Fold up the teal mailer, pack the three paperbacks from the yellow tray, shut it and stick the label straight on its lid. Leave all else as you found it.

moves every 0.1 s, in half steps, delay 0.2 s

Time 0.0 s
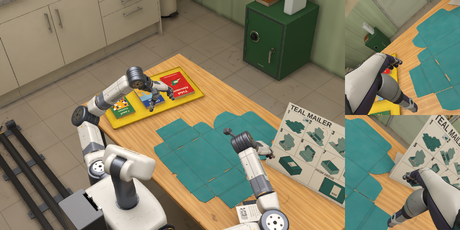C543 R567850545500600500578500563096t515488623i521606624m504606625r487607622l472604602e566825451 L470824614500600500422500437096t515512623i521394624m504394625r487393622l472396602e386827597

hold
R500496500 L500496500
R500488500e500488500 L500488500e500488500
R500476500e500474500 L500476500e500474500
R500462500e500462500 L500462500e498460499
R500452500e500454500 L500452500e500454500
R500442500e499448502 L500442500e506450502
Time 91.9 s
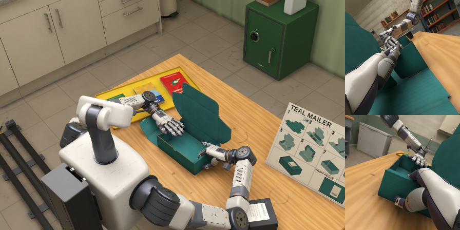C543 R513873563448585508439457566011t520536624i522567625m504557623r487561620l462622587e534844469 L473879611527584452444554563029t550394574i527355595m504346602r483355597l460376582e395824603

Rl498498502 Lt501503505
Lt501503505l501502503
Lt500503505l500502503
Ll500502503
Lt500503504l500502503
Ll500502503
hold
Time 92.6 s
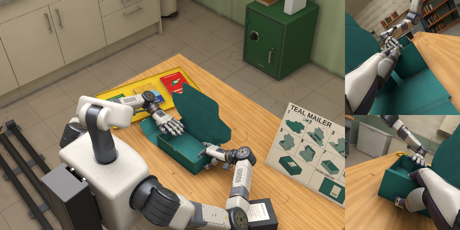C543 R513873564448585508439457566012t519535624i522568626m504557623r487562621l460621588e534844469 L474879612527584452444554563029t549395575i527355595m504346602r483355597l460377585e395824603

R501538498 Lt500502504l500501502
R501542498
R499546497l502499501 Lt500502503
R499552497t497501500l504499501 Lt501502503
R499556496 Ll500502502
Rt497501500l503499501 Lt501502502
R499554496t497501500l500499502 Lt501502502
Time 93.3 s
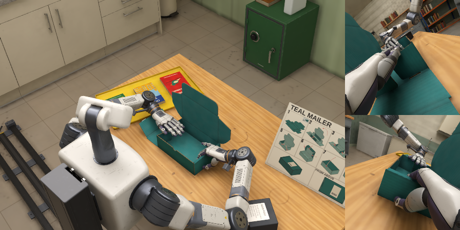C543 R513874564449585509439456566012t519535624i522568626m504557623r487562621l462621588e534844469 L474878612528584453444554563029t549395575i527355595m504346602r483355597l460376585e395824603

Ri500498500r500499500l497498502
Rt497501500l497498502 Lt502501502
Rl498500500
R500542494t499501500i500499500m500499500r500499500l500500501 Lt502501501
R500526494t501500500i500500499m500501500r500500499l502500500 Ll499500499
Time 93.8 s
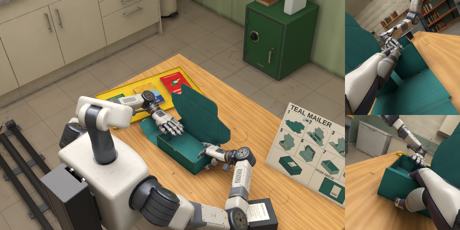C543 R513874564450586510438456565015t518533625i522569626m504556622r487563621l463620589e534845469 L474878612528584454445554563029t549395575i527355595m504346602r483355597l461378587e395824603

R499512496t501498500i500502500m500502500r500502500l502499501 Lt502502501l499500498
R499502496t501496500i500504500m500504500r500505500l500501499 Lt503502502
R499492496t499492500i500507500m500510501r500507501l502497503 Lt502502502l499500498
R501482498t498493500i499503500m500511502r501508501l504493507 Ll499500498
R498474506493504496500t497495500i499498500m500508502r501505501l507486513 Ll498499497
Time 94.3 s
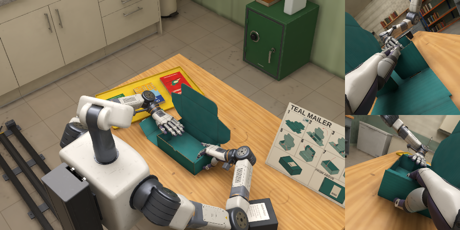C543 R513873563448585506439458567021t519530625i522572626m504560623r487566621l464621588e534844469 L474878612529584454445554564029t550395574i527355595m504346602r483355597l461378587e394824603

R493474515490506480500t497498499i499496500m500505501r501501500l505491508 Lt501502502l498499496
R491482516490506478500m500502500r500499500l503492506 Ll497498495
Ri500498500l502495503 Lt500501503l497498495
Ri500499500m500499500l501494504 Lt502502504l499501499
R501504503498500499500m500498500l501494504 Lt500502504l500501500
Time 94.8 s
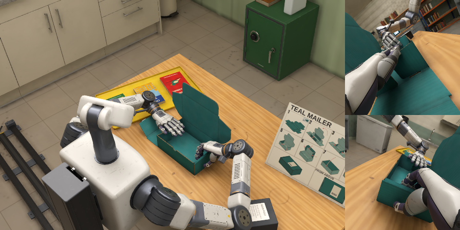C543 R512868564456590503438468571033t515524624i521571626m504572625r488572622l471609599e537841469 L474879612528584453444554563029t550394573i527355595m504346602r483355597l460376583e394824603

Rr500498500l500495503 Lt498502504l500502502
Rl500494503 Lt499503505l500500502
Rl500493503 Lt498502505l501501503
Rm500499500r500499499l500493503 Lt497502505
Rl501491503 Ll501502503
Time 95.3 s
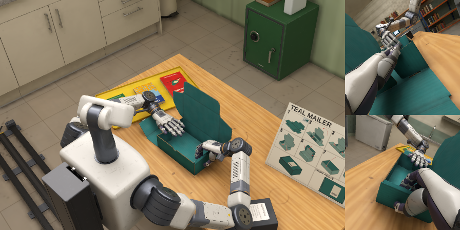C543 R512867564458591502438469572032t515524624i521570626m504571625r488571622l472600605e537841469 L474879612527584452444554563029t551394573i527355595m504346602r483355597l459375580e395824603

Rl500493502 Lt498503505l500502503
Rt500503500i500495500l501485501 Lt500503505l500502503
R501502503r500501500l500486500 Ll500502503
R502504501t500503500l500488500 Lt500503505l500502503
R504510499498500499500i500497499m500499499l500486500e505496497 Ll500502503
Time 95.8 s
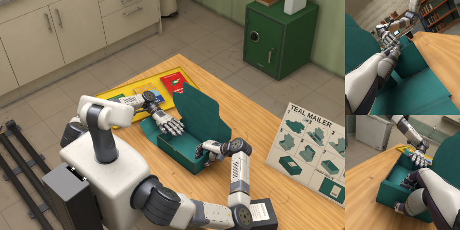C543 R512867564458591502438469572029t515525624i521568626m504571625r488571621l473582609e537841469 L474879612527584453444554563029t550394574i527355595m504346602r483355597l460376583e395824603

R505514497496498499500t501513497i500491498m500496499r500499500 Ll500501502
R508516496t502523492i499486496m500493498r500498500 Ll500502503
R508512496t502523491i499486495m500493498r500497500
Rt501515495i500488497m500494499l500497500
Rt500506499i500494499m500498500l500497500 Ll499503503
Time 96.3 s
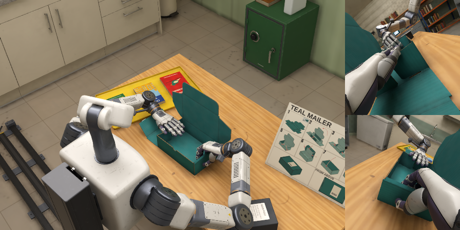C543 R513869563458591500437471572010t516537621i521560624m504565624r488570621l472565609e538841468 L474879612528584453444554563029t550395574i527355595m504346602r483355597l460376584e394824603

Rt500502500i500495499r500499500l500499500
Rt500500501i500496499m500500501
Rt499499501i500497500
Rt499497501i500498500m500501501
Rt499497501
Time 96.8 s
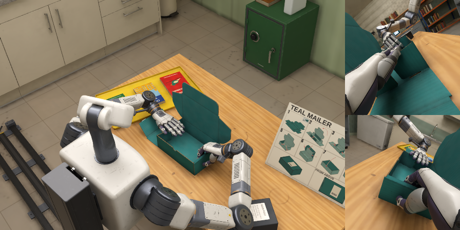C543 R513869563458591500437471572008t516538622i521560624m504562624r488568621l472563609e538840469 L474879612528584453444554563029t550395574i527355595m504346602r483355597l460378586e394824603

Rt501513498i500485494m501486493r499491500l501514500
Rt502516498m501486493r500486495 Lt500502504
Rt502517497m501487493r501486495l501514500 Ll500501501
R501504503500500500500t502521494m500487492r502486494l501514498
R501506503t503526491r502487493l499514498
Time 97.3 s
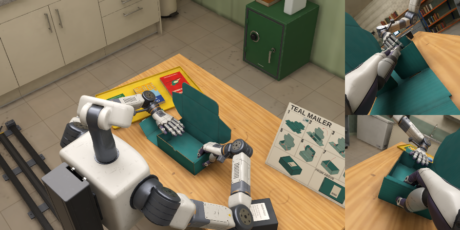C543 R513869563458591500437471572005t516537625i522557624m505557622r487558619l473576609e538840469 L474879612528584453444554563029t551395574i527355595m504346602r483355597l460378586e394824603

Rl498513497 Lt500503504l499501502
Rl496513496
Rl496512495 Lt501503504l499501502
Rl496512494 Lt499502503l499501501
Rl497512493 Ll499502502
